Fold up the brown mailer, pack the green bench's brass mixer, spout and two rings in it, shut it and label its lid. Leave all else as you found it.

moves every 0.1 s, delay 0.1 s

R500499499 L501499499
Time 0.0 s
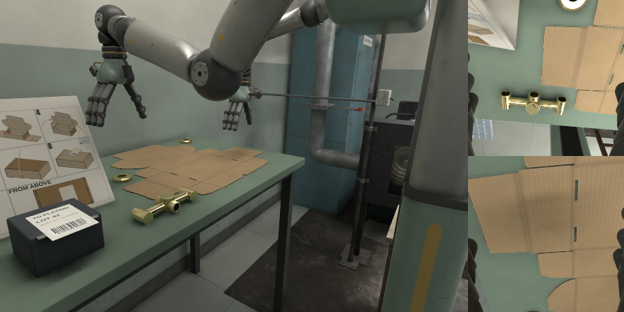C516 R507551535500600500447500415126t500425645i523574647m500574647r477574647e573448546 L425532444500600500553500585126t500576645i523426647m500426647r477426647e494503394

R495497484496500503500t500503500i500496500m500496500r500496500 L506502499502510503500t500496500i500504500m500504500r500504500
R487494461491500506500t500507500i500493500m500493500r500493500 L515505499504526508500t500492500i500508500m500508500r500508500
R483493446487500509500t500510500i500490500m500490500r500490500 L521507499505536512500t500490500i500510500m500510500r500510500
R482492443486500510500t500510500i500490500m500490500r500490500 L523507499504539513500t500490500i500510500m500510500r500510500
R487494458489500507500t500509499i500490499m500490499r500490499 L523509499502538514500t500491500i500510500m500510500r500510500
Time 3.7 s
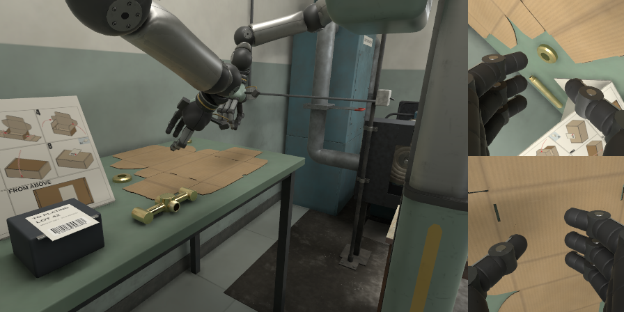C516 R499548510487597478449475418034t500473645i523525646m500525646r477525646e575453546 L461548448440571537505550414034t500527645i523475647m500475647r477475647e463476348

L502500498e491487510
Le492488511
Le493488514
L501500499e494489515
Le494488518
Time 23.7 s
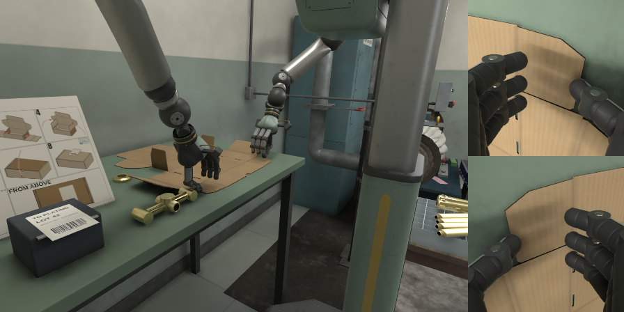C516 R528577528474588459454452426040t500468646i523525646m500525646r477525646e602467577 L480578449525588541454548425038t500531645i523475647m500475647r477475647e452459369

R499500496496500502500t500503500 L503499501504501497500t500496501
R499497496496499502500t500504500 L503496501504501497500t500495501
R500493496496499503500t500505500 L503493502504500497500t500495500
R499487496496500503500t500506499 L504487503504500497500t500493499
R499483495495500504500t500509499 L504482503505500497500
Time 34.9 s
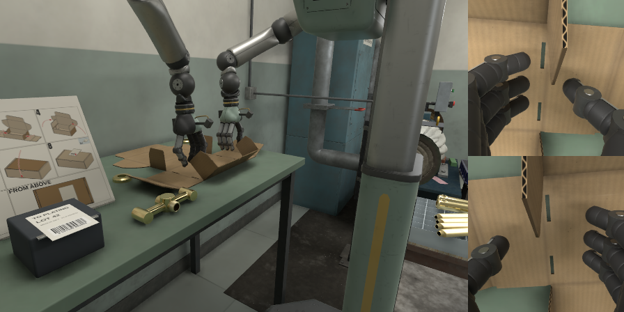C516 R500565529507600496447500415069t500456645i523543647m500543647r477543647e549459568 L466565473507600496447500415030t500525645i523477646m500477646r477477647e447450418

R488464488501500502500 L488464507e496477498
R480475476502500502500 L479475513500500499500e499484505
R473489464502500502500e464491478 L472489518499500498500e504493515
R471500459502500503500e459492471 L466498522498500498500e508500524
R472508462502500503500e465501470 L464503524498500498500e512503530
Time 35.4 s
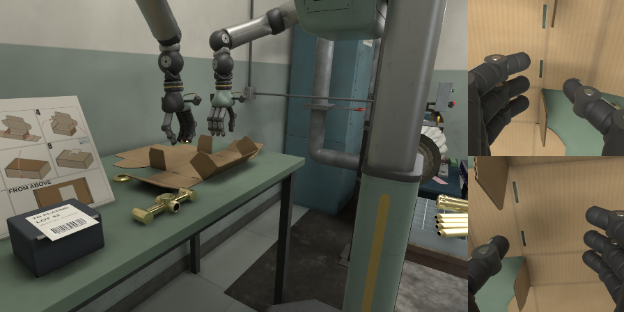C516 R489554514502600499447500415069t500456645i523543647m500543647r477543647e536452560 L452554481509599495447500415030t500525645i523477646m500477646r477477647e448443423

R482522473502500502500e478516474 L464508524
R492538486e489523480 L462512527500500500500
R500537496e496521487 L470512523
R502518500 L486505511
L497500502
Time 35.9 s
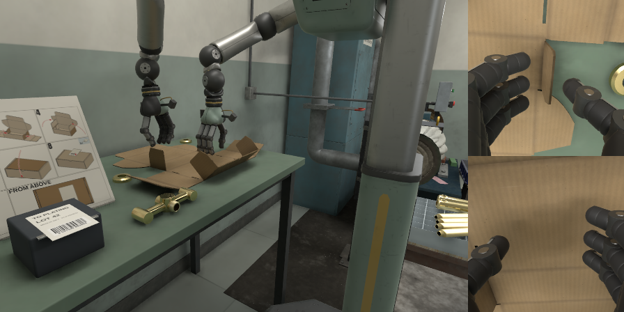C516 R483569507501600500447500415069t500456645i523543647m500543647r477543647e530460550 L436559492511599493447500415030t500525645i523477646m500477646r477477647e455448439

R502499499500500501500
hold
hold
R500499500
hold
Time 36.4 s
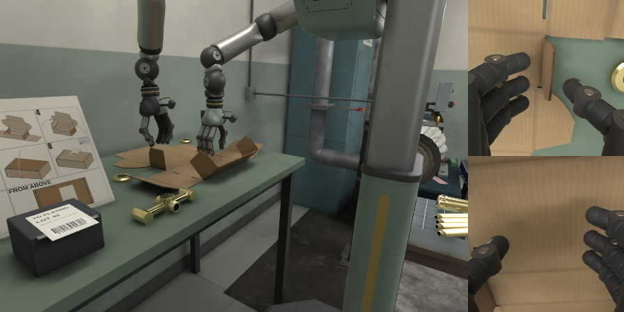C516 R484569507500600500447500415069t500456645i523543647m500543647r477543647e530461551 L435559492510599493447500415030t500525645i523477646m500477646r477477647e455448439

hold
R501499500
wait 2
R500511498 L501508498t500498500i500501500m500501500r500502500
R500523496500501500500 L501516497t500495500i500504500m500504500r500505500
R501524496 L501520497500501500500t500495500r500505500
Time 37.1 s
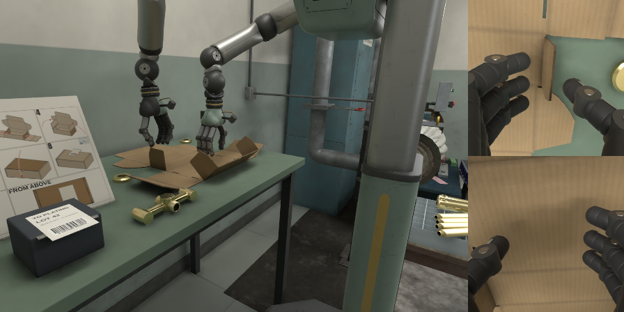C516 R483572506500600500447500415069t500456645i523543647m500543647r477543647e530464549 L435562491510599493447500415029t500524645i523478646m500478646r477478647e456451439

R501519499 L501519498t500495500i500504500m500504500r500505500
R501514500 L502515499t500495500i500504500m500504500r500505500
R502510500 L502511500t500495500i500504500m500504500r500505500
R501507499 L501506500t500495500i500504500m500504500r500505500
R502507499 L501503498t500495500i500504500m500504500r500505500
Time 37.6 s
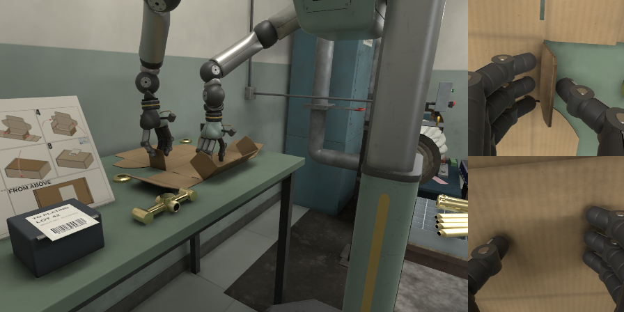C516 R483581506500600500447500415069t500456645i523543647m500542646r477542647e530468546 L435571491510599493446500416016t500517645i523484646m500484646r477485647e459456442

R502508500 Lt500495500i500504500m500504500r500505500
R502509500 Lt500495500i500504500m500504500r500505500
Rm500502500 Lt500495500i500504500m500504500r500506500
Rr500502500 Lt500495500i500504500m500504500r500506500
Ri500502501m500503501r500503501 Lt500499500i500504500m500505500r500501500
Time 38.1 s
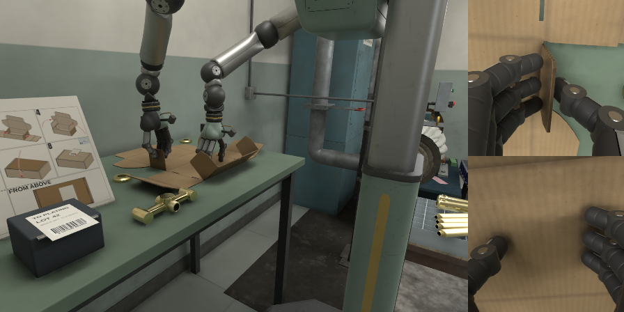C516 R483581506499600499447499415068t500455645i523542646m500541646r477541646e531468546 L435571491510599493446500416004t500511645i523489646m500489646r477492647e460457443

Rm500504501 Li500504500m500505500
Ri500503501 Lt500501499i500504500m500505500
Rr500504501 Lt500493497i500502499m500502499r500505498
Rm500504501 Lt500483492i500505497m500506497r500510496
Ri500503501m500505501r500504501 Lt500475487i500509495m500510495r500514494
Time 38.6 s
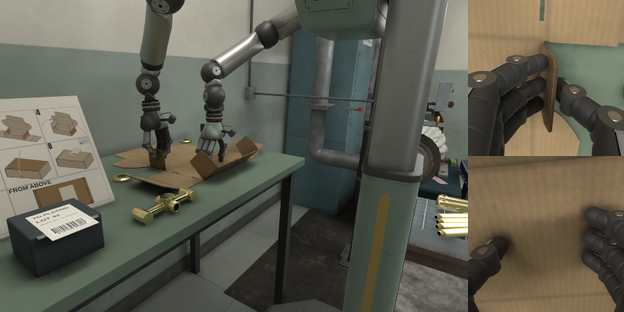C516 R483581506499600499447499415068t500456645i523542646m500541646r477542646e531468546 L435571491510599493446500416000t500511645i523493646m500493647r477493647e460457443

L502499498502500502500t500474485i500511494m500512494r500515493e493494495
Rt500499501i500503501m500505501r500505501 L503498497503500505500t500476486i500512495
R502510500i500503501m500505501 L505497494505500508500
L507496494507500510500
Rm500505501 L508496493509500512500
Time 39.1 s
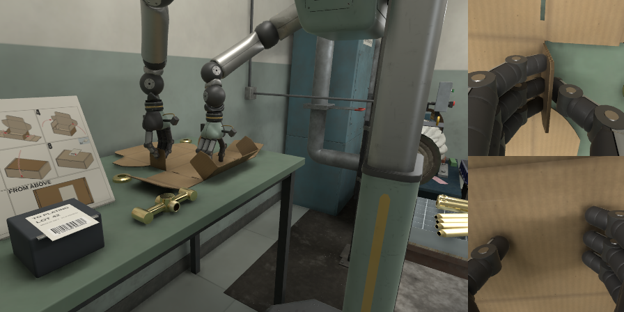C516 R483581506499600499447499415068t500456645i523543647m500542647r477542647e531468546 L437570490500600499446500416000t500508644i523493646m500493646r477493647e453452433

L509496493509500513500
R502510500i500504501m500506501 L509497492509500513500
Rr500505500 L509497493508500512500
Rt500498500m500506500 L510498492507500511500
Ri500504500r500505500 L510498492506500508500
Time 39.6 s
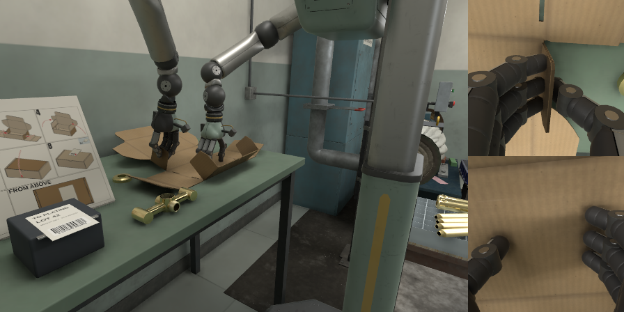C516 R483581506499600499447499415068t500456645i523543647m500542647r477543647e531468546 L441569488477596514446500416000t500508644i523493646m500493646r477493647e448451421

Rt500497500 L510498492503500504500
Rm500506500 L510499493
Rt500497501 L511499493
Rr500501501 L511500493499500499500
Rm500503501 L511501493499500498500i500514493m500513493
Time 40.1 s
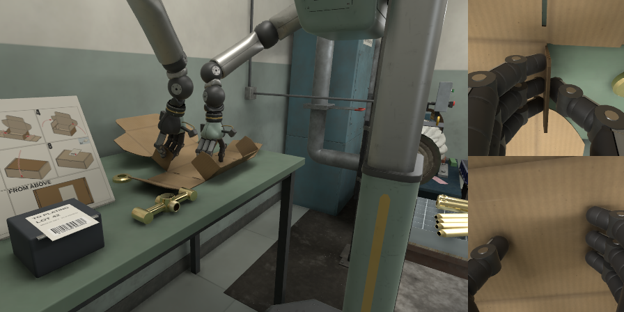C516 R483581505500600499447499415072t500456645i523544646m500546646r477546646e530468546 L444568485471594518447500415000t500508644i523492647m500493646r477495646e447451417

Ri500502501m500502501r500499501 L512502493
Rt500499501i500501501r500500501 L513503493498500498500e501500503
Rt500504500i500498500m500498500r500497500 L513505493
Rt500508499i500496500m500495500r500496500 L514507492498501498500
Rt500511499i500494500m500494500r500494500 L514509491498501497500m500512494r500512495
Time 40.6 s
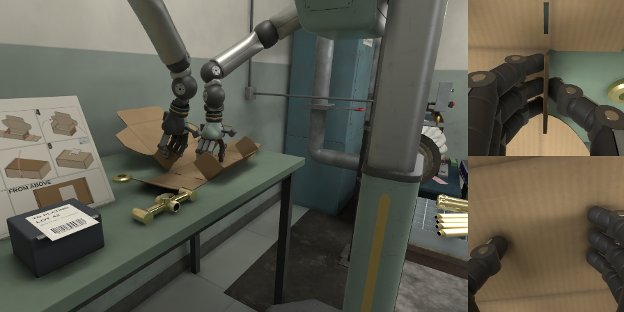C516 R483581505500600499447499415073t500455645i523544647m500547647r477546646e530468546 L448569483471594518447500415000t500508644i523492647m500494646r477496646e447451417

L513510491
Rt500509500 L512512492497500497500t500477487i500516492r500511495
Rt500506500i500495500m500495500r500495500 L512513492
Rt500503500i500496500m500496500r500496500 L511514492498501497500t500477486i500514493r500513494
Rt500502500i500497500r500497500 L510516493498501496500
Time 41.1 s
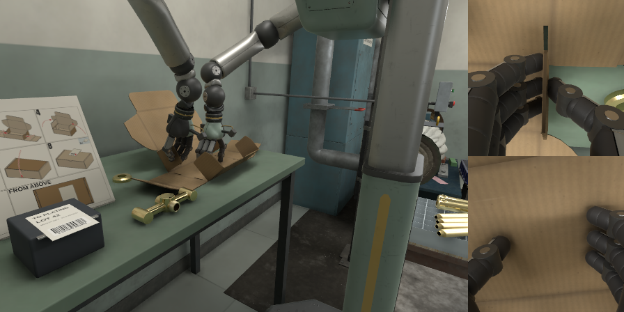C516 R483581505499600499447499415070t500458644i523544646m500545646r477545646e530468546 L452571480473595517447500415000t500508644i523491647m500493646r477495646e448453417

Rt500501500m500497500 L508516494
Rt500500501i500498501 L506515495
Rm500498501r500498501 L505515495497500498500
Ri500499501 L503514496
L502513497498500498500
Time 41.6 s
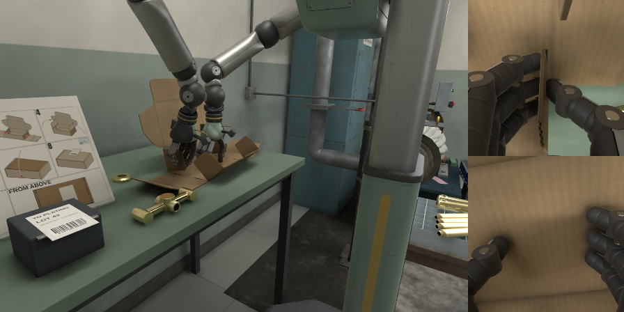C516 R483581505499600499447499415070t500457645i523543646m500545646r477545646e530468545 L456575479475595516447500415000t500506643i523489648m500492646r477495646e449456417

Rt500499500r500499500 Le502509498
Ri500499500
hold
hold
R503488504m500499500
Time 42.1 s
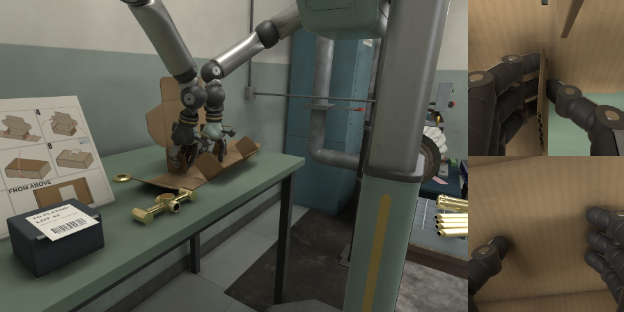C516 R483581505499600499447499415070t500457644i523543646m500545646r477545646e530468546 L456576478475596516447501415000t500506643i523489648m500492646r477495646e449457416

R503469504e499480511
R499471501t500499500m500499500r500499500
hold
hold
hold
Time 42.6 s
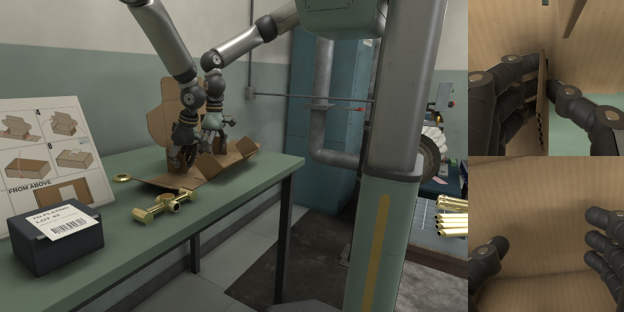C516 R483572506500600500447500415070t500456644i523543646m500544647r477544646e530463549 L456576478476596516447500415000t500506643i523489648m500492646r477495646e449457416

hold
R501500500
R501487500t500504500i500496500m500496500r500496500
R500464500t500505500i500495500m500495500r500495500
R503453503497502502500i500495500m500495500r500495500
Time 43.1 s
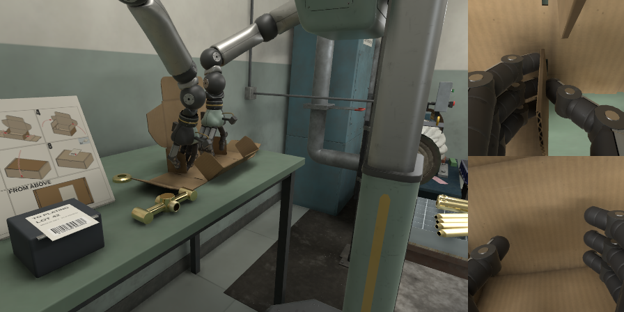C516 R483565506500600500447500415065t500458644i523540646m500541647r477541646e530459551 L456576478476596516447501415000t500506643i523489648m500492646r477495646e449457416

R509458507492506504500i500499500m500499500r500499500
R517470514486511506500t500509500i500496500m500496500r500496500
R522481519480515509500t500501500i500499500m500499500r500499500
R526487522476516509500t500506500i500496500m500496500r500496500e582503543
R526489522474516508500t500498500i500501500m500499500r500499500e584504532
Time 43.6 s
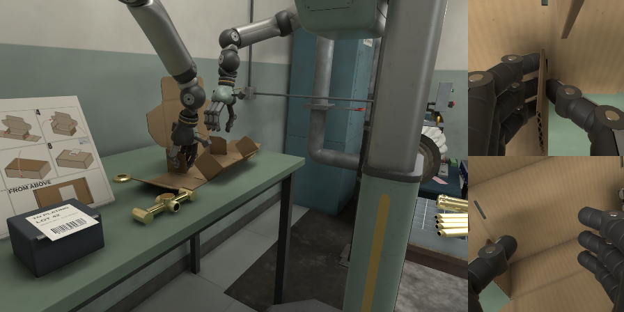C516 R492549514485595473432470433056t500464645i523536646m500537647r477538646e559455574 L456576478476596516447500415000t500506643i523489648m500492646r477495646e449457416

R524490518474516507500i500501500e579505520
R523493515473517506500i500501500m500501500e570506510
R520496510472517505500e560506503
R518499506472517503500
R517503501472517501500
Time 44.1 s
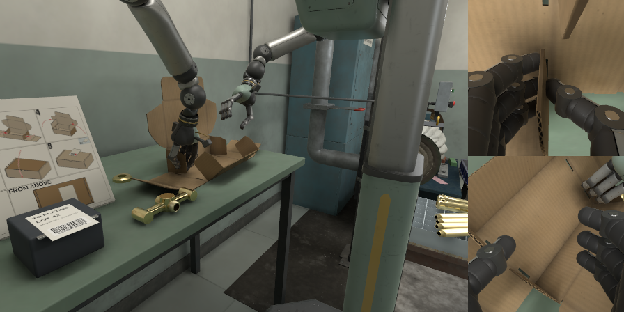C516 R503545521463569438421441481057t500462645i523537646m500537647r477537646e595458580 L456576479475596516447500415000t500506643i523489648m500492646r477495646e449457416

R515506496471517500500
R514507494470515499500
R514508493469513498500
R513509492468511497500
R513509491468509497500
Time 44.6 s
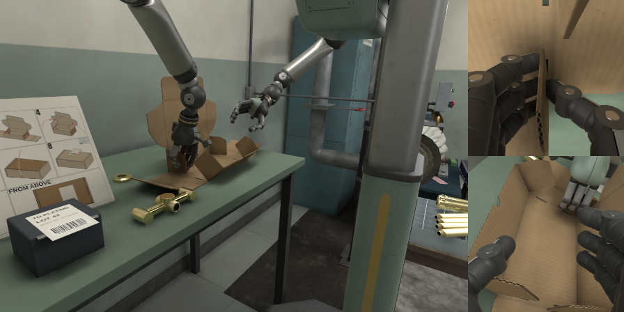C516 R511548518447531421420451535057t500462644i523537646m500537647r477537646e607468575 L456576479475596516447500415000t500506643i523489648m500492646r477495646e449457416

R510506492475506497500
R504502496488503499500
R500500498
hold
hold
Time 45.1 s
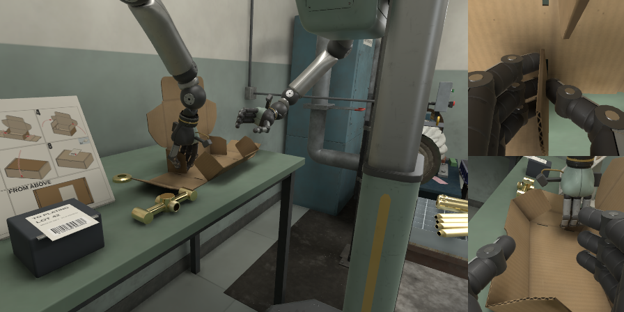C516 R514549517443514419421463549057t500462644i523537646m500537647r477537646e608475572 L456576479475596516447500415000t500506643i523489648m500492646r477495646e449457416

hold
hold
R499500498
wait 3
R499513502500499500500
R497526505500498500500
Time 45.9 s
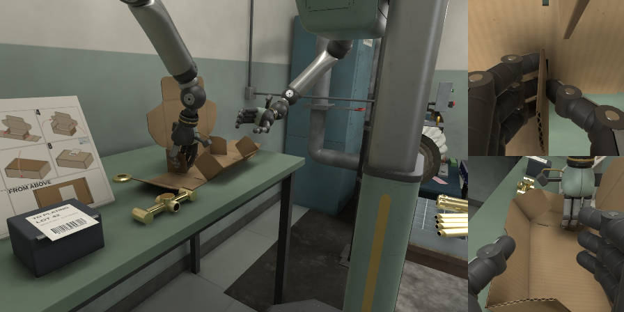C516 R514551517443514419421463549057t500462644i523537646m500537647r477537646e607476571 L456576479475596516447500415000t500506643i523489648m500492646r477495646e449457416

R493525506
R490518507
R487510507
R485502507
R483498509
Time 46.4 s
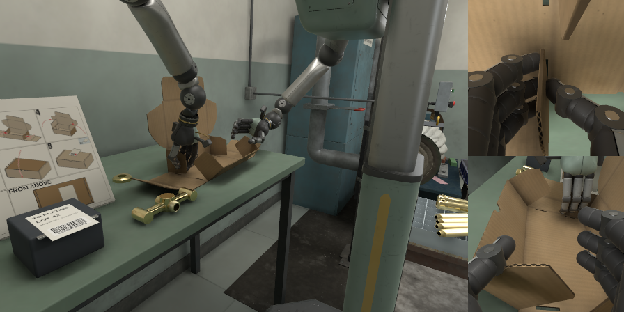C516 R508560521444513418420463548058t500462644i523537646m500537647r477537646e598483568 L456576479475596516447500415000t500506643i523489648m500492646r477495645e449457416

R483499510
R482501510
R482502510501500500500t500499501
R484504509
R486505508500500499500
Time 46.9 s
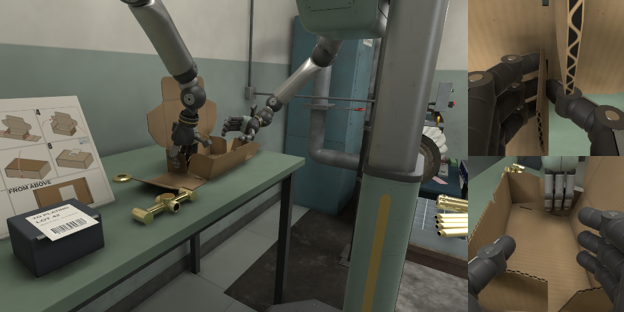C516 R499559526445514418420464548057t500462645i523537646m500537647r477537646e590484568 L456576479475596516447500415000t500506643i523488648m500492646r477495645e449457416

R488506507499501499500
R489507505499501499500
R491508504499500498500t500498500
R494508503498500497500
R496509502498500496500
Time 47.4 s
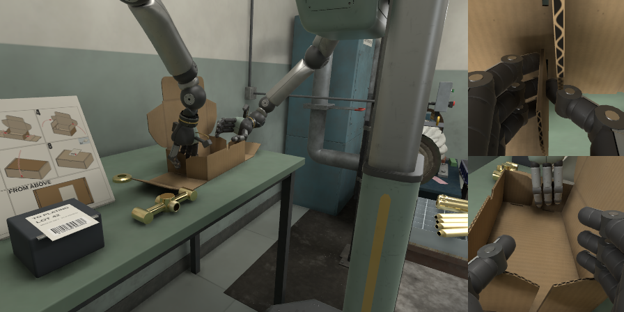C516 R493561529445513417418470549058t500461645i523537646m500537647r477537646e583486565 L456576478475596516447500415000t500506643i523489648m500492646r477495645e449457416

R498510501498500496500
R499510501498500497500t500499500
R500511501498499497500
R500513500497499496500
R500514500497500494500
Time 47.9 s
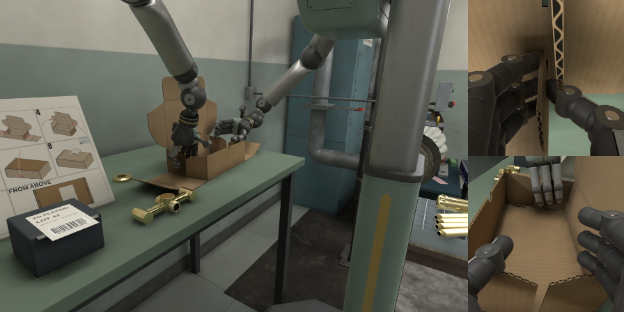C516 R492561529447513416416477549059t500460645i523537646m500537647r477537646e579486564 L456576478475596516447500415000t500506643i523489648m500492646r477495645e449458416

R502515500497500494500t500501500r500500501
hold
hold
Rt500501500
Lt500484491i500513494m500510496r500510496
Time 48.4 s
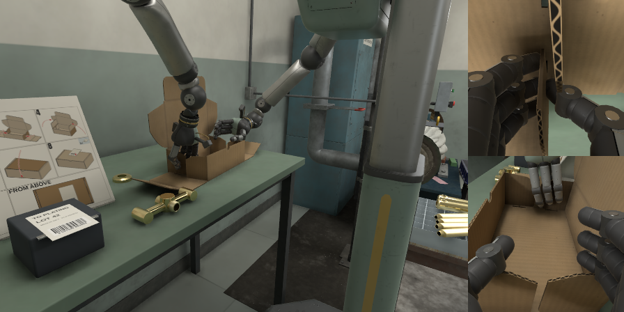C516 R492561528448513416416477549058t500461645i523537646m500537647r477537647e579486564 L456576478475596516447500415000t500506643i523489648m500492646r477495645e449458416

L499505499t500494498i500504499m500504499r500503499
L499504499t500501500i500499500m500499500r500499500
L499503499
L499502500i500499500m500499500
Lt500500499i500499500r500500499
L500500501t500502500i500497500m500497500r500498500
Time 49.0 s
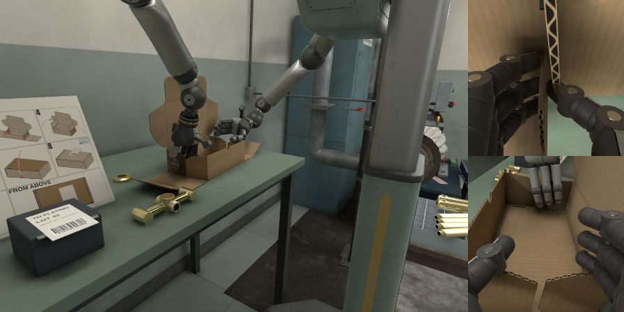C516 R492562528448513416416477549058t500461645i523537646m500537647r477536647e580486564 L456577478476596515447500415001t500509643i523487648m500490646r477493646e449458416

Rr500502500 L500498501t500508501i500494499m500493500r500491500
L500494500499500499500t500515501i500492499m500489500r500485500
L500480498499498498500t500514501i500492499m500489500r500486501
L500464495498496496500m500493500r500491501
L498458491498495494500t500505501e490472485
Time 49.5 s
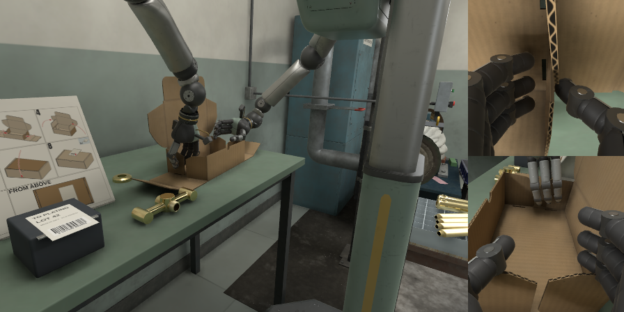C516 R492561529448513416416477549058t500461645i523537646m500537647r477538647e579486564 L457570477478597514448500414024t500521644i523479647m500479646r477479646e447453414

L497463485499496492500e490473476
Rr500499500 L492475472504499486500e490480445
L488487459510501480500e495489416
Rr500498500 L484495451513502477500e504495408
L482501452515502479500e513500420
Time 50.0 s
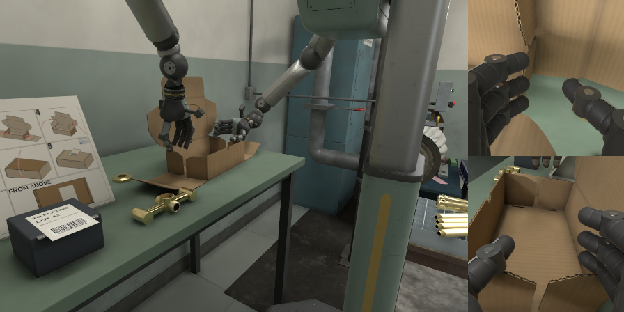C516 R492561529447513416416477549058t500461645i523537646m500537647r477539647e580487564 L455556462502598522453520414030t500525645i523477647m500477646r477477647e445443381

Rt500500499 L478511454517501482500e518506433
Rr500497500 L476522457517501486500e519512451
L475528458517500489500e515516469
L475528459517500490500
Rr500496500 L484518473512500494500
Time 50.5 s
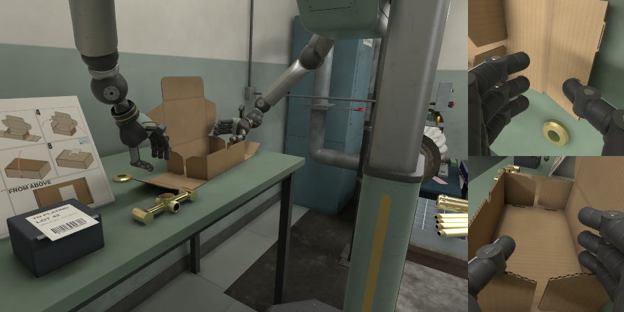C516 R492561528448514416416477549057t500462644i523537646m500537647r477538646e579487564 L444565437527582551462558428030t500525645i523477647m500477646r477477647e454450358

Rt500499501 L494506491
hold
hold
hold
R504514501
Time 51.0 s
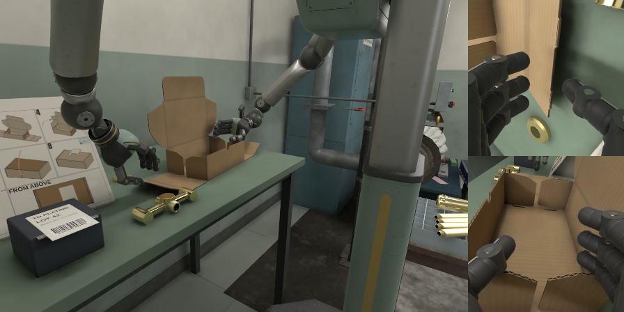C516 R492561528448514416416477549057t500462645i523537646m500537647r477537646e579487564 L441567432530577557464564433030t500525645i523477647m500477646r477477647e455451357

hold
Rt500498500 L499501503
hold
hold
hold
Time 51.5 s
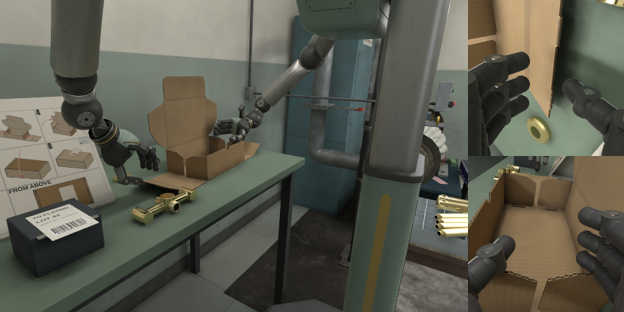C516 R491561529448514416416477549058t500462645i523537646m500537647r477536646e579486564 L441568433530577557464564433030t500525645i523477647m500477646r477477647e455452358

Rr500499501 L502514503503500498500t500497500i500503500m500502500r500503500
L504526506505499496500t500495500i500505500m500504500r500505500
L508524513506499496500m500504500
L511514520505500497500t500494499i500504499r500503500
Rr500499500 L512508522503500499500t500499500i500502500m500501500
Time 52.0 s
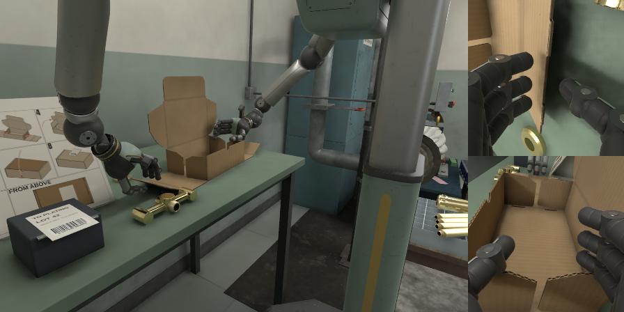C516 R491561528448514416416477549058t500461645i523537646m500537647r477536647e579486564 L444576438534570563467571438021t500520645i523481647m500481646r477482647e455461363

L511505521m500501500
L507503513
hold
hold
hold
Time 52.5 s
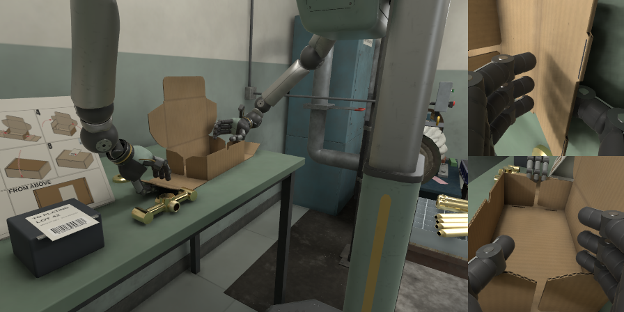C516 R492561529448513416416477549058t500461645i523537646m500537647r477536647e579486564 L447578444533569564467572439020t500520645i523482647m500482646r477482647e455463365

Rr500500499
Lt500498500i500503500m500501500r500502500
Lt500495500i500506500m500504500r500505500
Lr500505500
Rr500500501 Lt500495500i500506499m500504500r500505500
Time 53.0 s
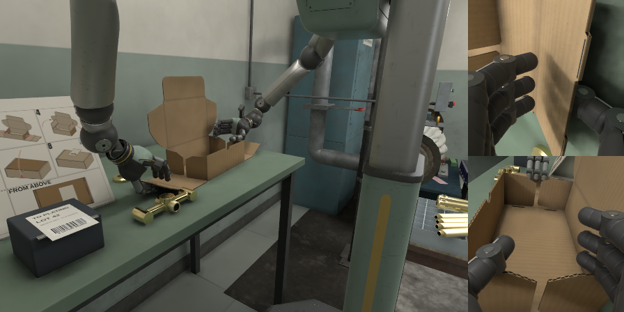C516 R491561529448514416416477549058t500461645i523537646m500537647r477537646e579486564 L447578443533569564467572439016t500518645i523486647m500484646r477485647e455463365

Lt500495500i500506499m500504500r500505500
Lt500495500i500506500m500504500r500505500
Lt500495500m500504500r500505500
Lt500495500i500504500m500504500r500505500
Lt500500499i500501500m500504500r500505500
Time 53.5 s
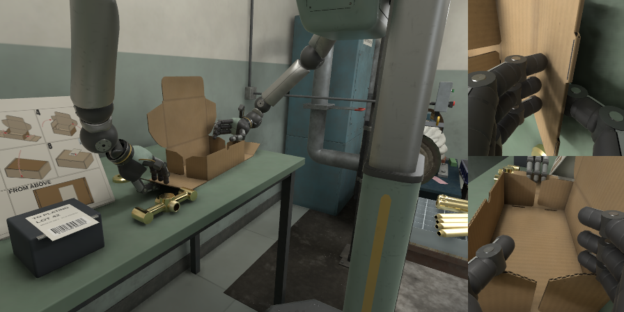C516 R491561529448514416416477549058t500461645i523537646m500537647r477538647e579486564 L447578443533569564467572439005t500512645i523492647m500489646r477492647e455463365

Rr500498500 Lt500501499m500505500r500501499
Lm500505500
Lt500493498i500504499m500501500r500504499
Rr500497501 Lt500483493i500509496m500505497r500509497
Lt500475488i500513494m500509495r500513495
